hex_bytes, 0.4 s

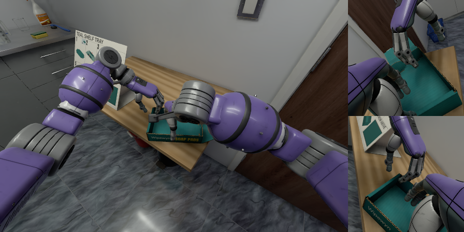R -13 368 303, -9 100 -1, -20 -1 98, 77, tips 15 1 124, 21 94 126, 4 93 125, -13 93 121. L -93 377 399, 7 100 -2, -100 7 5, 32, tips 15 -24 124, 20 -71 125, 4 -71 125, -12 -74 122. Base. Head 0 46. Camera 476, 0 72 69, 100 0 0

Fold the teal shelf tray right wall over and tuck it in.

46D8127067307604A260D8018C780A7FF7AD80D8007C38008007DF80082373C82B8348344918197FE85F7FE8037B78007FF7B57FD8007BB802800800800800800
